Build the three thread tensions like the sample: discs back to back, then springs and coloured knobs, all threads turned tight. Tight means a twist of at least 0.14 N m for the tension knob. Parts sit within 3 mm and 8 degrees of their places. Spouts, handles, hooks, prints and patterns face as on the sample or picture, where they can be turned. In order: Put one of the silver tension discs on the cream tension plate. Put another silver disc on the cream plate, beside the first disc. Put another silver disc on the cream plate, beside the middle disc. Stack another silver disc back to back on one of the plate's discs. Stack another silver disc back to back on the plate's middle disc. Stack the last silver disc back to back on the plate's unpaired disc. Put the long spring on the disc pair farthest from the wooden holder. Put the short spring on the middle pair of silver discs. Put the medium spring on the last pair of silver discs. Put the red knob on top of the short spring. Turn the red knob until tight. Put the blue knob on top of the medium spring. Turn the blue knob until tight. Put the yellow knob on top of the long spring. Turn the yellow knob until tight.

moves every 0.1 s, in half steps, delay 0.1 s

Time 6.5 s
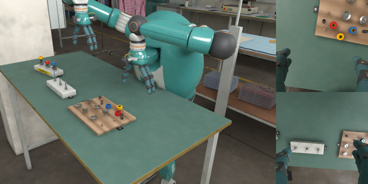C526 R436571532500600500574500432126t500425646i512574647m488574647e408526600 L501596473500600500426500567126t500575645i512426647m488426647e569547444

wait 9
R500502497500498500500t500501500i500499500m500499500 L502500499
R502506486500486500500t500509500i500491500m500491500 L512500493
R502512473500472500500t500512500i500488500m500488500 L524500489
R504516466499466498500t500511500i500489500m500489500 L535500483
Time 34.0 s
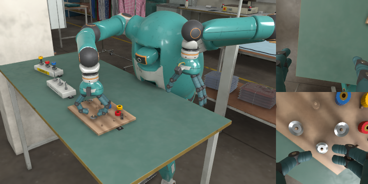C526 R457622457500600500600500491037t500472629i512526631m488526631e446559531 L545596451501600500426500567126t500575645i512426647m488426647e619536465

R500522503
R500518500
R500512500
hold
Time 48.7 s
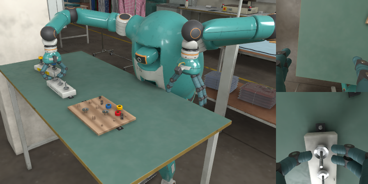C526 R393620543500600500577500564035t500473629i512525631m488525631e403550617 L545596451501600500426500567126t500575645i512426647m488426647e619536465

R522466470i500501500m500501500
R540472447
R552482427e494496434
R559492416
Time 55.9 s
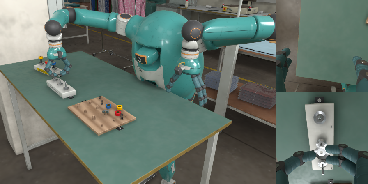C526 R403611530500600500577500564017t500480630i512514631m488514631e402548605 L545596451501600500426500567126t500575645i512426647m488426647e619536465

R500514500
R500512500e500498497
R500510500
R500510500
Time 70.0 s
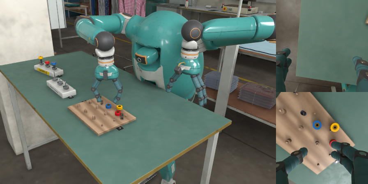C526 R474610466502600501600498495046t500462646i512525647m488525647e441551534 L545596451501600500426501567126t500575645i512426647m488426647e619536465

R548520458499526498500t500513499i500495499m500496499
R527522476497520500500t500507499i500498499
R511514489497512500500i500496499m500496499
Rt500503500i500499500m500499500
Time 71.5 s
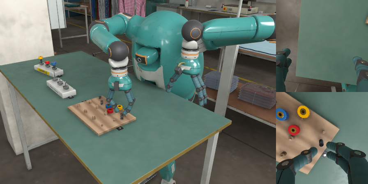C526 R485616456503600499597497474018t500482645i512517646m488517646e456554526 L546596451501600500426500567126t500575645i512426647m488426647e619536465

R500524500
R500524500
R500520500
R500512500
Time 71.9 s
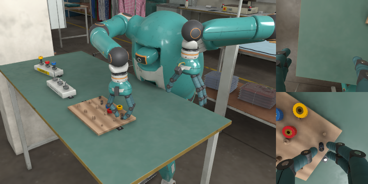C526 R485622456503600499597497474018t500482645i512517646m488517646e456557526 L545596451501600500426500567126t500575645i512426647m488426647e619536465

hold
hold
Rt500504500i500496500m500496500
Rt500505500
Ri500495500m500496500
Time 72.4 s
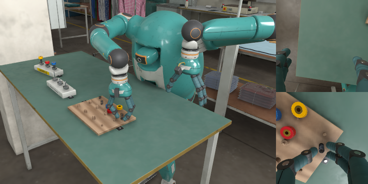C526 R485623456503600499597497474015t500483645i512516646m488516646e456558526 L545596451501600500426500567126t500575645i512426647m488426647e619536465

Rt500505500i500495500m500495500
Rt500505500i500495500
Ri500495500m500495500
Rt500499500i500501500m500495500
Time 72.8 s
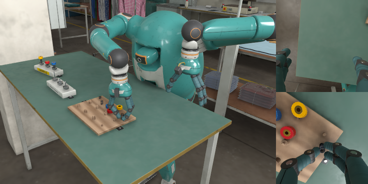C526 R485623456503600499597497474006t500489646i512511647m488511646e456558526 L545596451501600500426500567126t500575645i512426647m488426647e619536465

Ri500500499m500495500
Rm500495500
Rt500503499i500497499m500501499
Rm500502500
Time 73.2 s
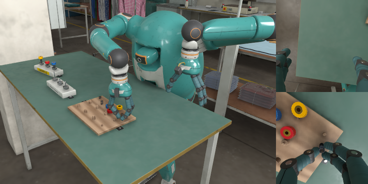C526 R485623456503600499597497474005t500487646i512512646m488506647e456558526 L545596451501600500426500567126t500575645i512426647m488426647e619536465

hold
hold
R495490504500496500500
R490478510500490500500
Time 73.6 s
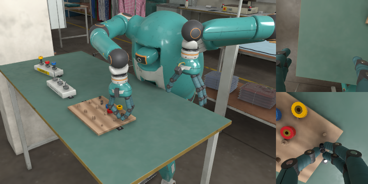C526 R485622456503600499597497475004t500489645i512512647m488508646e456558526 L545596451501600500426500567126t500575645i512426647m488426647e619536465

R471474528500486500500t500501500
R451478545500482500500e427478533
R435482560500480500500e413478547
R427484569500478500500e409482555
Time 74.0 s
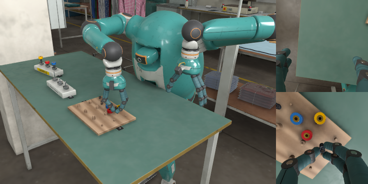C526 R477617463503600499599497486004t500489646i512511647m488508646e447554530 L546596451500600500426500567126t500575645i512426647m488426647e619536465

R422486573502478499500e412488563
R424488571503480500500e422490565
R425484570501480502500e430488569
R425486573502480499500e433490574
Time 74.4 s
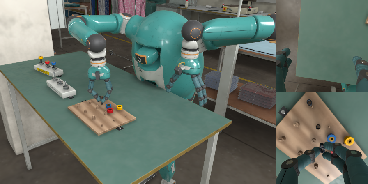C526 R461614479503600500600497502004t500488646i512511647m488508646e427551544 L545597451501600500426500567126t500575645i512426647m488426647e619536465

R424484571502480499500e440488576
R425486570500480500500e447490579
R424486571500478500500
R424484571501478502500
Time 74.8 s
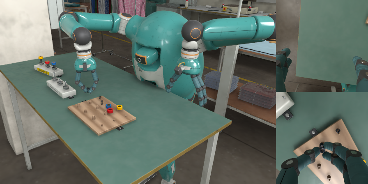C526 R444611495503600500598497517004t500488646i512511647m488508646e414549561 L545596451500600500426500567126t500575645i512426647m488426647e619536465

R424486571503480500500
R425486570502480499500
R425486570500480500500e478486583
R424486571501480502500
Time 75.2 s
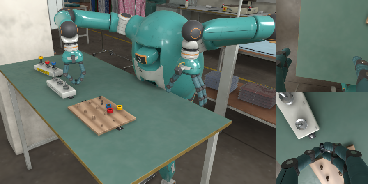C526 R427608510503600501594497533004t500488646i512511647m488508646e405548580 L545597451500600500426500567126t500575645i512426647m488426647e619536465

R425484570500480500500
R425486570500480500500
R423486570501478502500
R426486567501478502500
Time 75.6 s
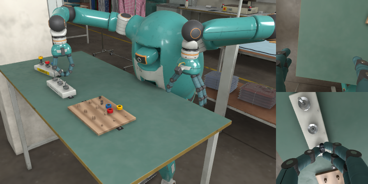C526 R410604526503600501588497547004t500488646i512511647m488508646e402545598 L545596451500600500426500567126t500575645i512426647m488426647e619536465

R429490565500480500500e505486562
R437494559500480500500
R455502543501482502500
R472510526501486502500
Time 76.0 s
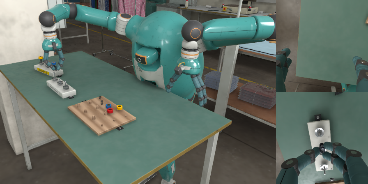C526 R396603540502600501580497560004t500488646i512511647m488508646e403543612 L545596451501600500426500567126t500575645i512426647m488426647e619536465

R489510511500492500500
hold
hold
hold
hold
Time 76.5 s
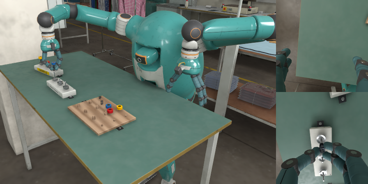C526 R393604542502600502577497564004t500488646i512511647m488508646e403544615 L546596451501600500426500567126t500575645i512426647m488426647e619536465

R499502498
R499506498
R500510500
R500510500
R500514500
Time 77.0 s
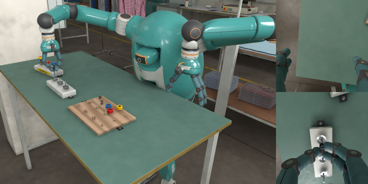C526 R393605542502600502577497564004t500488646i512511647m488508646e403544615 L545596451501600500426500567126t500575645i512426647m488426647e619536465

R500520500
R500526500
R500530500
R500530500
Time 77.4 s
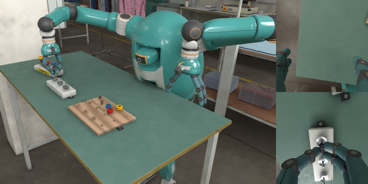C526 R393610542502600502577497564004t500488646i512511647m488508646e403546615 L545596451501600500426500567126t500575645i512426647m488426647e619536465

R501526502
R500516500t500501500i500499500
Rt500499500i500501500m500501500
R498502501t500498500i500502500m500503500
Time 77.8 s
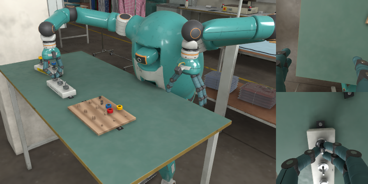C526 R393615542502600502577497564004t500488646i512512647m488508646e403548614 L545596451501600500426500567126t500575645i512426647m488426647e619536465

Rt500496500i500504500m500504500
R500500500t500495500i500505500m500505500
Ri500503500m500506500
hold
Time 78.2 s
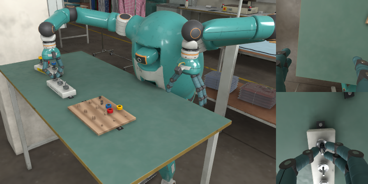C526 R393615542502600502577497564013t500484646i512515647m488512646e403548615 L545596451501600500426500567126t500575645i512426647m488426647e619536465

hold
hold
hold
R502484499500508500500t500499500i500501500m500501500
R508470494500516500500
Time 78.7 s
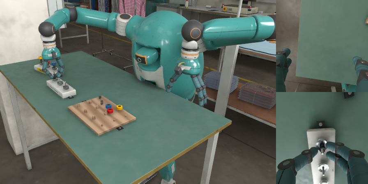C526 R393615542502600502577497563016t500483646i512516647m488516646e403547615 L545596451501600500426500567126t500575645i512426647m488426647e619536465

R533468480500526500500m500501500
R558478463502532499500
R575490453502536499500e497492457
R580502446500538500500
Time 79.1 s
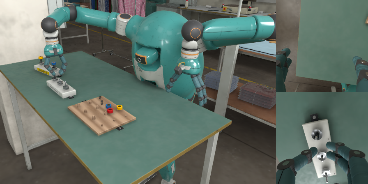C526 R400609538503600502587497549018t500482646i512517647m488517647e402546611 L545596451501600500426501567126t500575645i512426647m488426647e619536465

R583508447500538500500
R583510447500536500500
R583508447500536500500
R583508447499538498500e508502428
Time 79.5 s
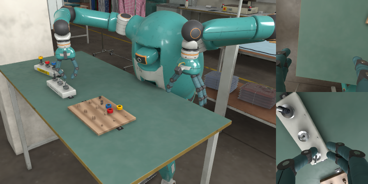C526 R418610526502600501597497523018t500482646i512517647m488517647e402547599 L545596451501600500426501567126t500575645i512426647m488426647e619536465

R583510447499538498500e513500425
R581510448500536500500
R579510449502536499500
R580510446500538497500
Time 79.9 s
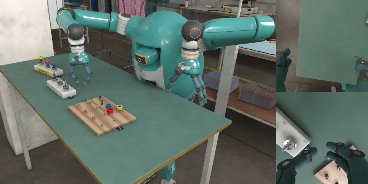C526 R436612514502600500600498496018t500482646i512517647m488517647e405547583 L546596451501600500426501567126t500575645i512426647m488426647e619536465

R575512450499536498500
R570518453500536500500e530506431
R548524468500532500500e523506452
R527526482500526500500
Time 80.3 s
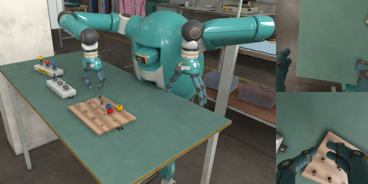C526 R453615503503600500595497469018t500482646i512517647m488517647e411549566 L545596451501600500426501567126t500575645i512426647m488426647e619536465

R511518494499514498500
hold
hold
hold
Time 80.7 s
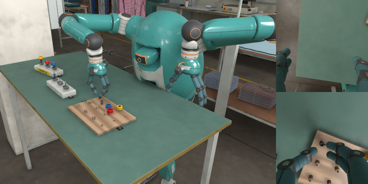C526 R456619501503600499590497458018t500482646i512517647m488517647e412551563 L545596451501600500426501567126t500575645i512426647m488426647e619536465

R502510499
R503520500500500503500
R503524500
R500520500
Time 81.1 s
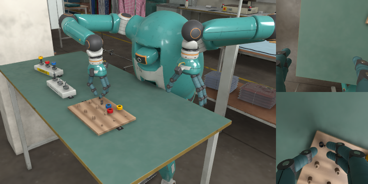C526 R456621501503600499591497458018t500482646i512517647m488517647e412552562 L545596451501600500426500567126t500575645i512426647m488426647e619536465

R500512500
hold
hold
Rt500505500i500495500m500496500
Rt500506500i500494500m500495500
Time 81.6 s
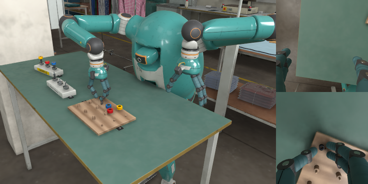C526 R457624501502600499591498458018t500482646i512517647m488517647e413554562 L545596451501600500426500567126t500575645i512426647m488426647e619536465

Rt500506500
Rt500506500i500494500m500495500
Rt500506500i500494500m500495500
Rt500501499i500499499m500495500
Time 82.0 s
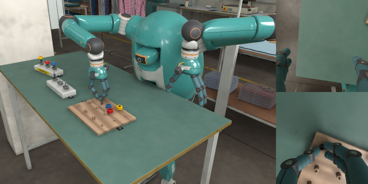C526 R457624501502600499591498458007t500487646i512512647m488512647e413554562 L545596451501600500426500567126t500575645i512426647m488426647e619536465

Rt500500499m500495500
Rt500502499i500497499m500497500
Rt500504499i500496499m500500499
hold
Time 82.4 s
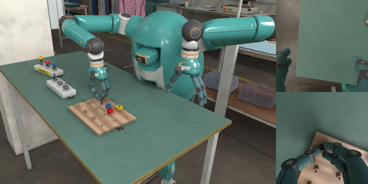C526 R457624501502600499591498458004t500488646i512511647m488507647e413554562 L545596451501600500426500567126t500575645i512426647m488426647e619536465

Ri500496499m500502500
hold
hold
R496488501500492500500
